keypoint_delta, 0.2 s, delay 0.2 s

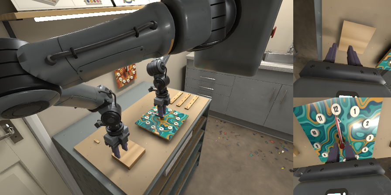R 56 542 697, 0 100 0, 60 0 80, 22. L -150 530 425, 0 100 0, 59 0 81, 36. Base. Camera 633, -4 52 85, 100 7 0

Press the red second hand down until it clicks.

R500489499500500501500500501 L500500500500500500500500500 B500500500
